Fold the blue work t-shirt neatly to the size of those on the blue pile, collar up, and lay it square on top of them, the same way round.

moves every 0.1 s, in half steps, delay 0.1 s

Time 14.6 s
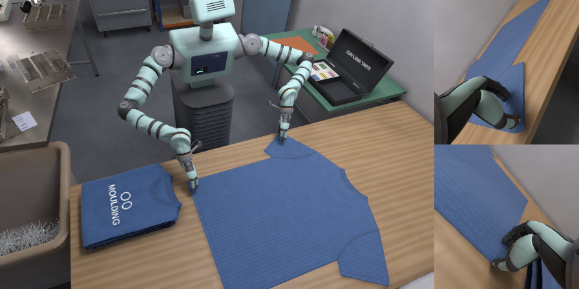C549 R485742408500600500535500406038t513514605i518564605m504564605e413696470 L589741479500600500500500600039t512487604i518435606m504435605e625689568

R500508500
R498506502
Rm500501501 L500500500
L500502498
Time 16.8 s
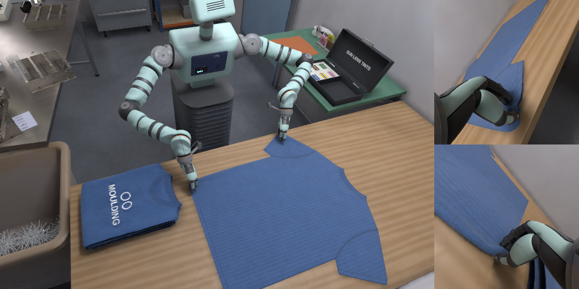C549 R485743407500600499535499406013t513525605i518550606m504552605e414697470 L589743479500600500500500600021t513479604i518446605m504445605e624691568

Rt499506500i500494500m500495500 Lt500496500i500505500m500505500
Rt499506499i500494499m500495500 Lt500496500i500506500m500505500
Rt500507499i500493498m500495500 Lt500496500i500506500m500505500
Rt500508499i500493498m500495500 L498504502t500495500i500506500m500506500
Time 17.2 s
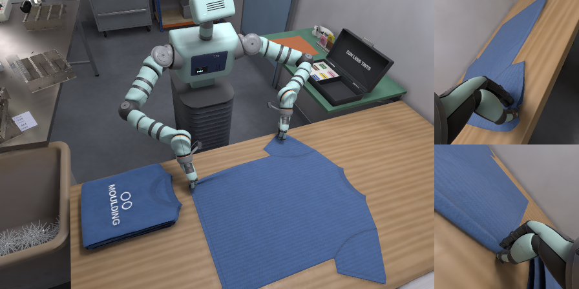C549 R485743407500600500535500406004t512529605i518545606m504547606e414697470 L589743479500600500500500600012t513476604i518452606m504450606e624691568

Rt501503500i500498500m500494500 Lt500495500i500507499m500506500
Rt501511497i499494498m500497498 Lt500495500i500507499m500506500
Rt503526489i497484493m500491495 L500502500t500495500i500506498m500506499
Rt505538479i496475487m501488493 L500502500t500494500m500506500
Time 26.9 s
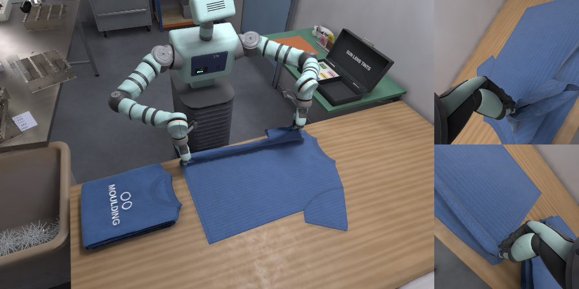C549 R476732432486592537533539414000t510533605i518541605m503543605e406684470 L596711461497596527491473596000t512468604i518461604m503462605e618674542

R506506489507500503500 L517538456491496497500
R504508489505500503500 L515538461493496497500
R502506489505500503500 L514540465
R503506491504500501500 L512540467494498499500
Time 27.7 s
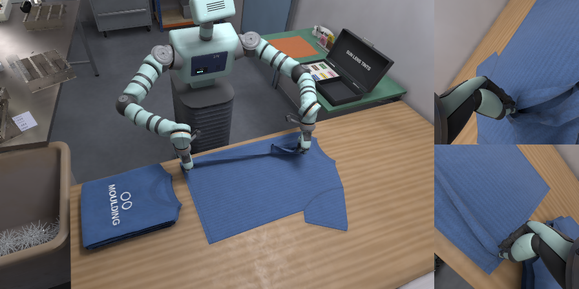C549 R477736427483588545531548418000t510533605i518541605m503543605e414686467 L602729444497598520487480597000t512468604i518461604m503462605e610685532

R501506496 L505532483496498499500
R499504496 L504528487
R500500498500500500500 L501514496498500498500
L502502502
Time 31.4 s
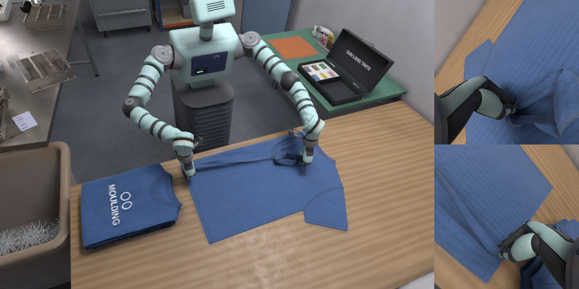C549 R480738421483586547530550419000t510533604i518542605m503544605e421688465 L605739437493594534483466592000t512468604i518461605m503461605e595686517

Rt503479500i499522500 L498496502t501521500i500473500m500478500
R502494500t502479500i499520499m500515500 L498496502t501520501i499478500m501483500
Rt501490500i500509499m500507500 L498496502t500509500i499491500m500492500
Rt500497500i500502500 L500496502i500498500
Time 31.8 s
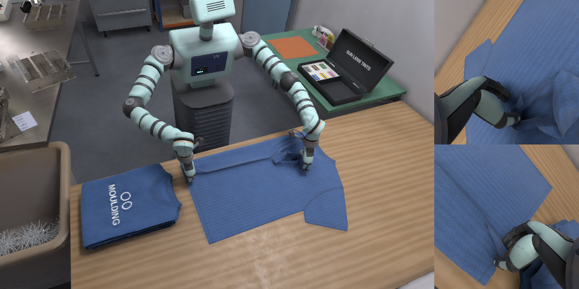C549 R480738421483586547530550419036t513515604i517564605m503562605e421688465 L605739436494594534483466592038t513486604i518434605m504436605e594686516

R500496502 Li500501500m500499500
R500496500t500501500 Lt500499500
L499496504
hold
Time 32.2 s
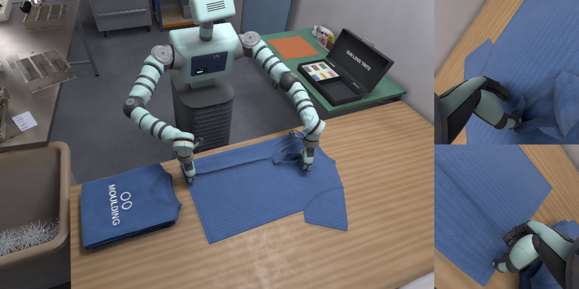C549 R480738420482586547530550419038t513514604i518564605m503564605e422688465 L605739436494594534483466592040t513487604i518434605m503434605e593686516

hold
hold
R500496500498500498500 L502496502494500499500
R502492498496498499500 L506496497487500498500
R503490495493498497500 L507498493483500497500
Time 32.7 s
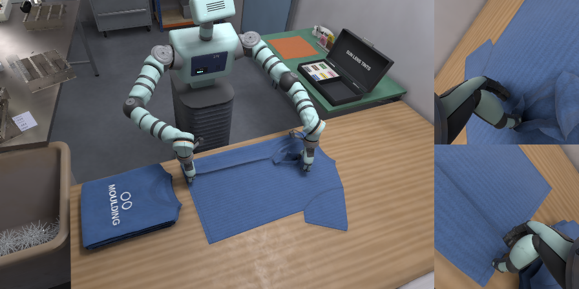C549 R480738420483587547530550419037t513514604i518564605m503564605e422688465 L606739435494595532483467593040t513487604i517434605m504434605e593686516

R504486491491500496500 L508498490481498495500
R506482487489500496500 L510498488477498496500
R507478484487500494500 L510498486475498496500
R507474482485500495500 L511498484475496494500
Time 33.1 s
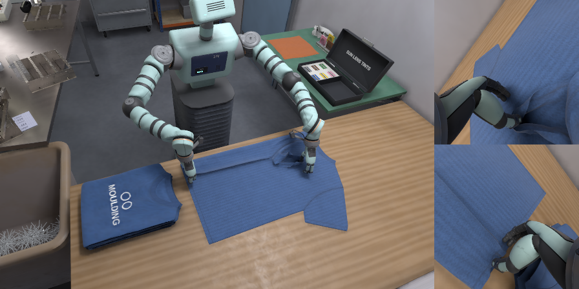C549 R481736417485590541532544416037t513514604i518564605m503564605e421687465 L608739432496598518481481596040t513487604i517434605m504434605e598688520

R507472481482500493500 L511498484477496494500
R508468478480500491500 L513496483477494494500
R510462476478500492500 L511496482477494494500
R510460476476500492500 L509496484479494496500
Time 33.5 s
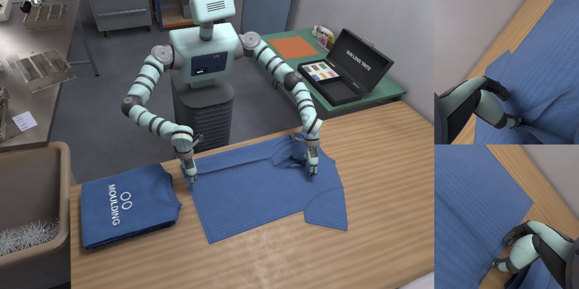C549 R483731412490595529534531411037t513514604i518564605m503564605e420686465 L611739427500600500477500597040t513487604i517434605m504434605e601691524

R508460476476500492500 L510496486481494497500
R508464478478500492500 L508498488485496497500
R507470482482500493500 L504498491489496496500
R503482491491500496500 L501496496493498497500
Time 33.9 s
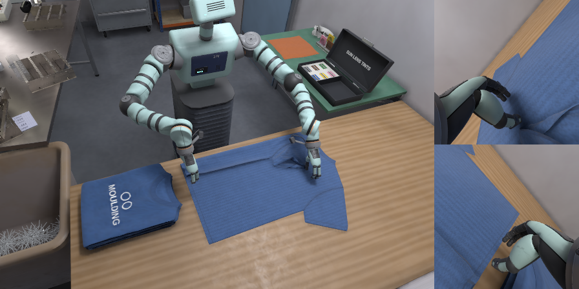C549 R485723406495599512535513407037t513514604i518564605m503564605e419685466 L613739422503599487474514595040t513487604i517434605m504434605e601693525

R500490500
hold
hold
L496486509
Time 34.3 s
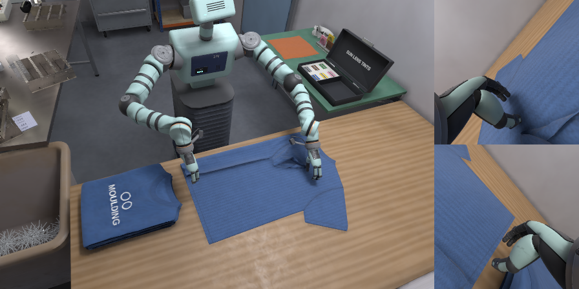C549 R486721404497600509535509407037t513514604i518564605m503564605e418684466 L614739421505599484473517595040t513487604i517434605m504434605e601694525

L492472512502500502500
L490466514504502501500
L491464516504502501500
L489466520504502501500
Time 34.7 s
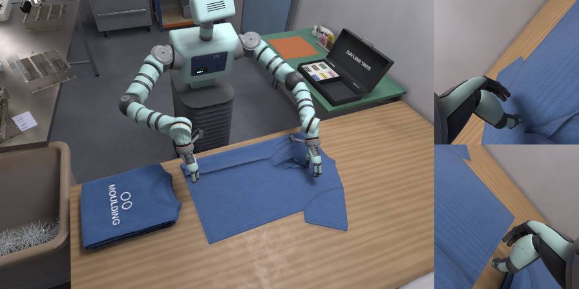C549 R486721404497600509535509407037t513514604i518564605m503564605e418684466 L612735423504599485473515595040t513487604i517434605m504434605e603692526

L488468523504502501500
L484474523504502501500
L484480525504502501500
L481488530507502503500
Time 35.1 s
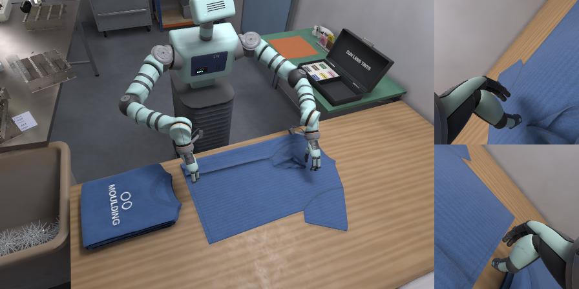C549 R486721404497600509535509407037t513514604i518564605m503564605e418684466 L610729427503599488475512596040t513487604i517434605m504434605e607690529

L480494534507502503500
L476496539507502503500
L473498541509502503500e513492518
L472496546509502503500
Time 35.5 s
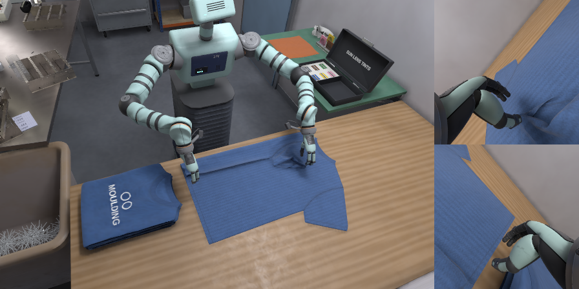C549 R486721404497600509535509407037t513514604i518564605m503564605e418684466 L605728434502600493476507597040t513487604i517434605m504434605e611689534

L470496548506504501500
L468498550506504501500
L468498550507502503500
L469502552
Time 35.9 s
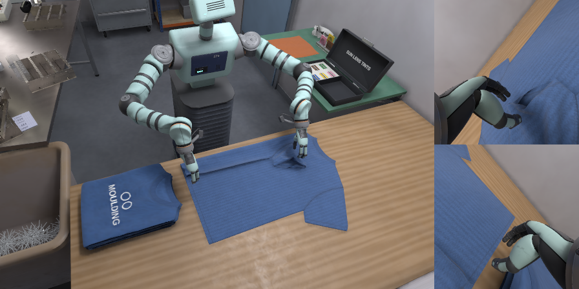C549 R486721404497600509535509407037t513514604i518564605m503564605e418684466 L599728444501600498478503597040t513487604i517434605m504434605e615687540

L469512554
R498498502498500500500 L472526550
L480540536
L492542499
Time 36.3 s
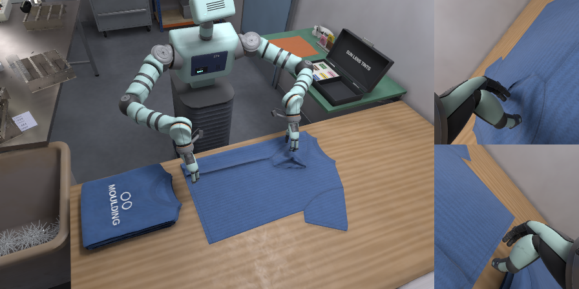C549 R486721404497600508535509407037t513514604i518564605m503564605e418684466 L592731455500600499478501598040t513487604i517434605m504434605e618688547

R500496502 L501538461
L508524444
L510508443
L510498443498498498500
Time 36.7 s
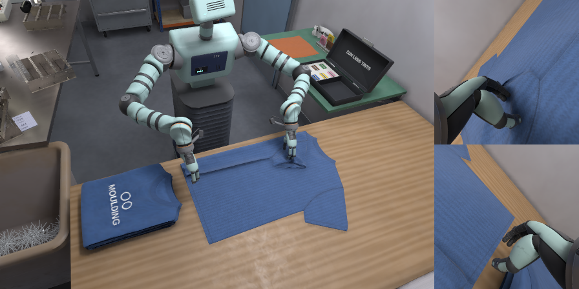C549 R486721404497600508535508407037t513514604i518564605m503564605e418684466 L592740450500600500478500598040t513487604i517434605m504434605e615693542

L510496443496496499500
L510496443494496499500
L510496443493498497500
L513496449493498497500
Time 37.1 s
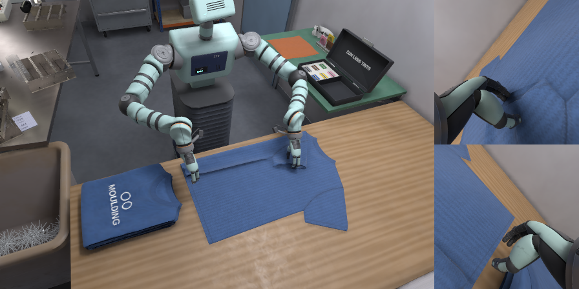C549 R486721404497600508535508407037t513514604i518564605m503564605e418684466 L595740437500600498476502597040t513487604i517434605m504434605e608694533

L514494453493498497500
L515492457493496497500
L513488459491496497500
L512484467489498498500
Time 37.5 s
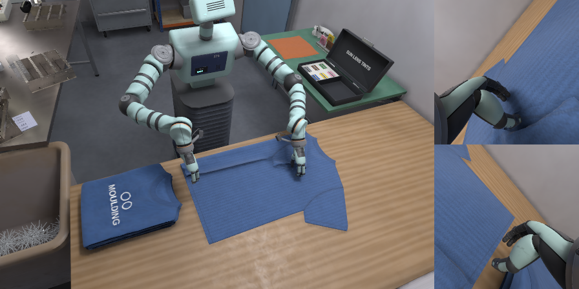C549 R486721404497600508535508407037t513514604i518564605m503564605e418684466 L598740426502600495474506596040t513487604i517434605m504434605e601694525

L510480478491498497500
L510474486493498497500
L509470492496498499500
L508466499496498499500
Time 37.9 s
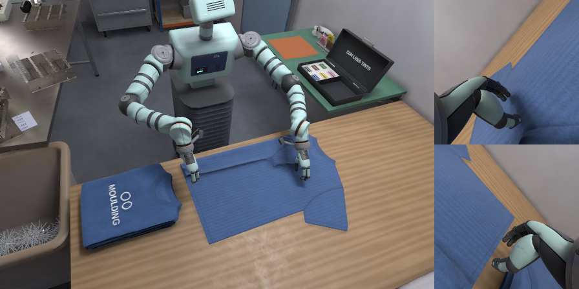C549 R486721404497600508535508407037t513514604i518564605m503564605e418684466 L601737419503599489473511596040t513487604i517434605m504434605e597692521

L508462501
L509462503498498498500
L507464505498498500500
L503476506
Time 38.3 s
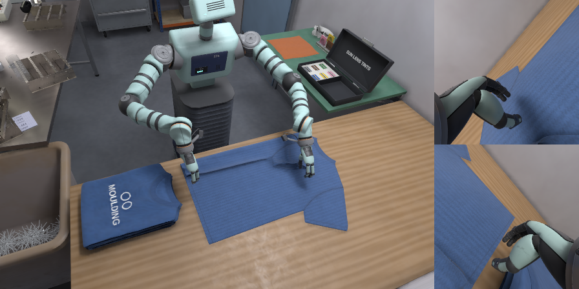C549 R486721404497600508535508407037t513514604i518564605m503564605e418684466 L603730418504599487472514595040t513487604i517434605m504434605e598689521

L501490504
hold
hold
hold
B505500500
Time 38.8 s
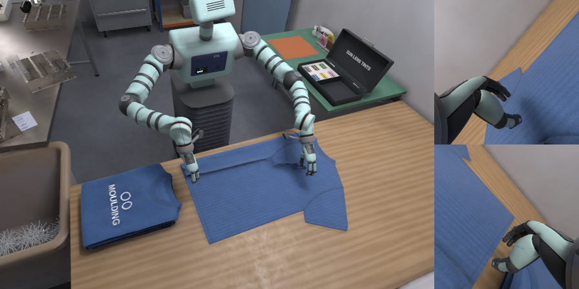C549 R486721404497600508535508407037t513514604i518564605m503564605e418684466 L603727419504599487471514595040t513487604i517434605m504434605e599688521

B515500500
B526500500
B535500500
B543500500
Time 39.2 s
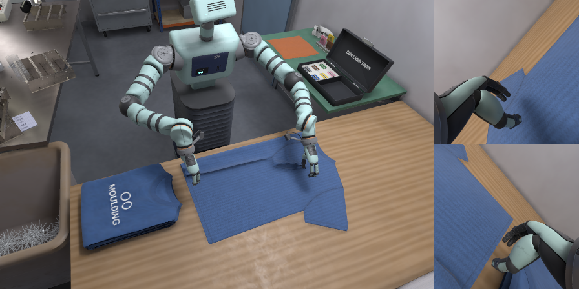C549 R488720400497600507535508407037t513514604i518564605m503564605e421684460 L605726414504599486471514595040t513487604i517434605m504434605e601688515

B549500500
B553500500
B555500500
B555500500
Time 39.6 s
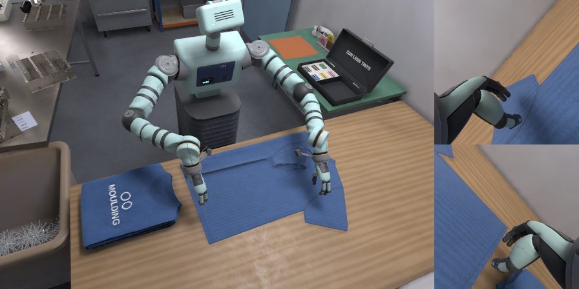C549 R495721379497600508535508407037t513514604i518564605m503564605e428684440 L613727393504599487471514595040t513487604i517434605m504434605e608688496

B552500500
B548500500
B542500500
B534500500
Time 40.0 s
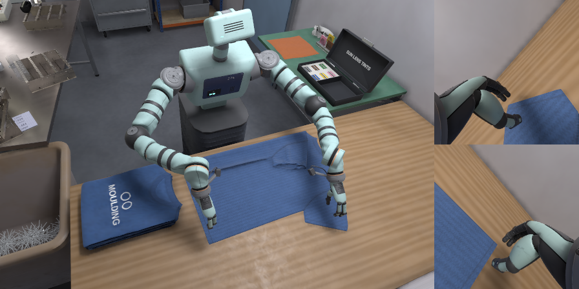C549 R503721357497600508535509407037t513514604i518564605m503564605e435684419 L621728371504599487471514595040t513487604i517434605m504434605e616688475

B524500500
B514500500
hold
hold
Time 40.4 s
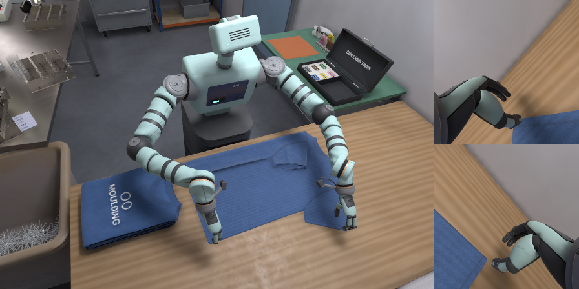C549 R507721346497600508535509407037t513514604i518564605m503564605e439684408 L625728360504599487471514595040t513487604i517434605m504434605e621688464

hold
hold
hold
hold
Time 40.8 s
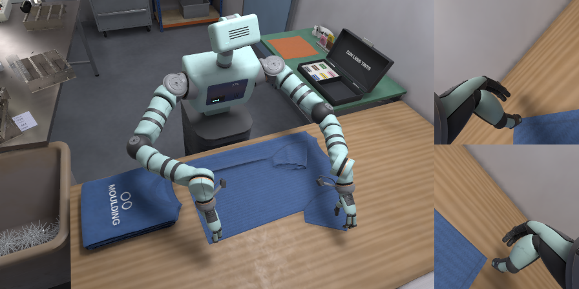C549 R507720347497600508535508407037t513514604i518564605m503564605e439684408 L624727362504599486472514595040t513487604i517434605m504434605e620688464

hold
hold
hold
hold
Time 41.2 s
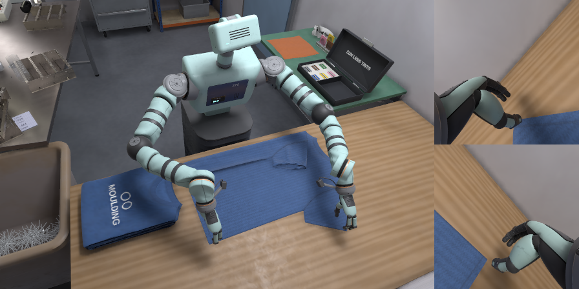C549 R507721347497600508535508407037t513514604i518564605m503564605e439684408 L624727361504599487471514595040t513487604i517434605m504434605e620688464

R499508504498500498500 L499502506502510500500
R497518509496500499500 L500508510506520501500
R496524513494500499500 L501514514508526501500
R498528513493500497500 L501516516508530501500
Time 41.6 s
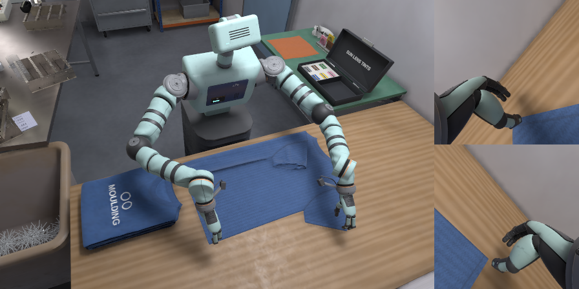C549 R507723347498600506535507407037t513514604i518564605m503564605e438686409 L624728362503599489479512597040t513487604i517434605m504434605e620689464

R498534513493502497500 L501520514509530503500
R498536511493502497500 L500522512508528501500
R497538507 L498524511508526501500
R497538505498500498500 L499526508508520501500
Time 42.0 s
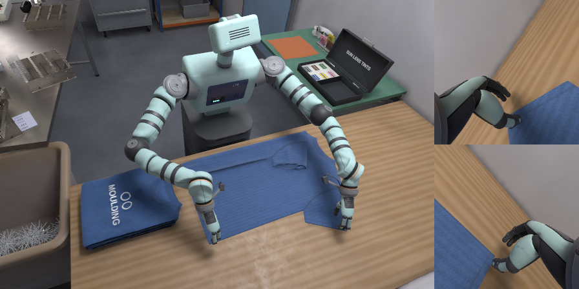C549 R506731349500600501535501406037t513514604i518564605m503564605e435690411 L625734364500600495501505600040t513487604i517434605m504434605e619690463

R499534504 L499524504506514499500
R501530504 L499522504504510497500
R501526504 L497520507502508500500
R498520502 L497516507
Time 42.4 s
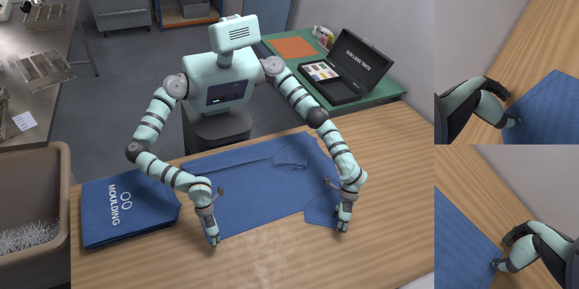C549 R506739350500600500535500406037t513514604i518564605m503564605e435695412 L625740365500600500513500599040t513487604i517434605m504434605e614691459

R500510502
L497498505
hold
L499496506
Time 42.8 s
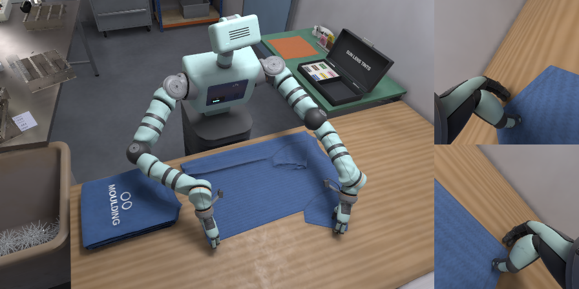C549 R506742349500600500535500406037t513514604i518564605m503564605e435696413 L625742365500600500515500599040t513487604i517434605m504434605e612691458

hold
R498500502 L499500506
R498502502 L497502507
L497502507
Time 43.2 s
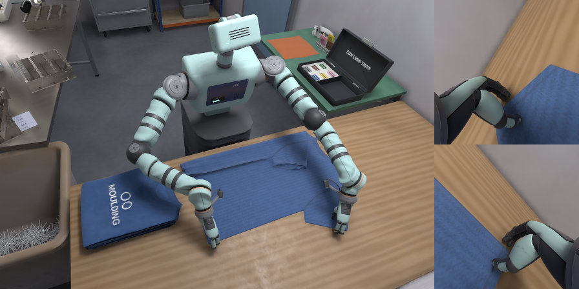C549 R506743350500600500535500406037t513514604i518564605m503564605e435696413 L625743365500600500515500599040t513487604i517434605m504434605e612691458

L499502506
R500500502t499500501
hold
R500502502
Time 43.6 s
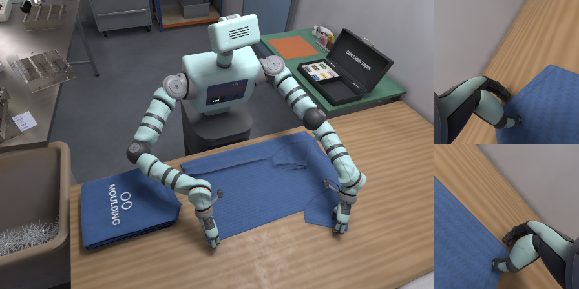C549 R506743350500600500535500406037t513515604i518564605m503564605e435697413 L625743365500600500515500599039t512486604i517434605m504434605e611691458

Lt501501501
hold
Lt501502501
hold
Rt500499500
Rt500503500i500497500m500498500 Lt500498500i500502500m500503500
R498502502t500505500i500495500m500495500 L497502507t500495500i500505500m500505500
R497502507i500495500 L498500511
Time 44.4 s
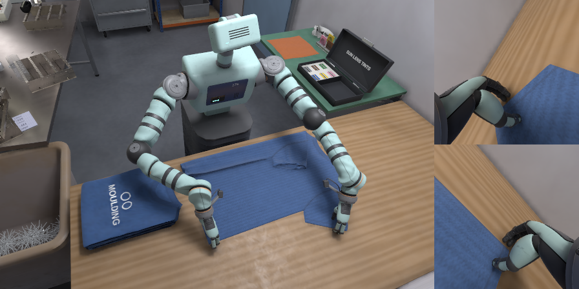C549 R506743350500600501535501406036t513515605i517564605m503564605e435697413 L625743365500600500515500599038t513486605i517435605m504435605e611691458

R497502507498500500500t500505500i500494500m500495500 L500500510t501495500i500504500m500505500
R497500507t500505500i500494500m500495500 L500502510t501495500i500504500m500505500
R497502507t500505500i500494500m500495500 L500502510t501495500i500504500m500505500
R497502507t500505500i500494500m500495500 L500502510i500504500m500505500
